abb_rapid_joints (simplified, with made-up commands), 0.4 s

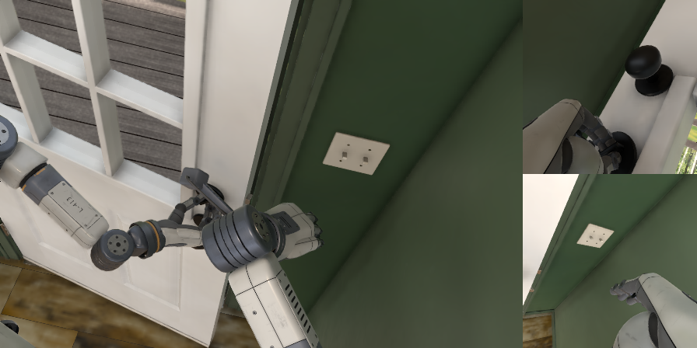R joints 116 20 -75 93 -100 102 -109, 447 -8 1310, 0 0 -100, 100 0 0, 96, tips 15 -12 123, 21 106 124, 4 106 125, -13 107 122, -28 104 102. L joints 95 60 -123 134 -6 -65 -12, 494 195 1118, 90 44 0, -37 75 55, 2, tips 15 -40 122, 17 -57 124, 4 -58 124, -13 -56 122, -28 -56 109. Torso joints 686. Camera 150 -172 2006, 45 32 -83, 74 -65 15
T_ROB_R: MoveAbsJ [115.9,20.0,-75.0,93.5,-99.9,101.6,-108.8], v10, fine, tool0;
T_ROB_R: g_MoveTo 96.0;
T_ROB_R: Set_thumb [14.9,-12.0,123.1];
T_ROB_R: Set_index [21.1,105.6,124.2];
T_ROB_R: Set_middle [3.9,106.3,125.3];
T_ROB_R: Set_ring [-12.6,106.7,121.6];
T_ROB_R: Set_little [-28.2,104.3,102.2];
T_ROB_L: MoveAbsJ [95.4,59.7,-122.6,133.7,-6.4,-65.4,-11.7], v10, fine, tool0;
T_ROB_L: g_MoveTo 2.2;
T_ROB_L: Set_thumb [14.6,-40.1,121.9];
T_ROB_L: Set_index [16.6,-56.7,124.2];
T_ROB_L: Set_middle [3.8,-57.8,124.0];
T_ROB_L: Set_ring [-12.7,-55.6,122.2];
T_ROB_L: Set_little [-27.9,-56.3,109.4];
Set_torso [685.8];

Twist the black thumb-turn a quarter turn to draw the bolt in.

T_ROB_R: MoveAbsJ [116.1,20.0,-75.0,93.3,-99.8,101.7,-109.0], v10, fine, tool0;
T_ROB_L: MoveAbsJ [75.4,63.5,-116.4,127.4,-48.6,-66.5,35.4], v200, fine, tool0;
T_ROB_L: g_MoveTo 0.0;
T_ROB_L: Set_thumb [19.6,-71.2,105.9];
T_ROB_L: Set_index [19.6,-36.8,115.3];
T_ROB_L: Set_middle [4.8,-50.0,120.9];
T_ROB_L: Set_ring [-12.5,-54.4,121.8];
T_ROB_L: Set_little [-27.8,-56.3,109.4];
Set_torso [684.6];
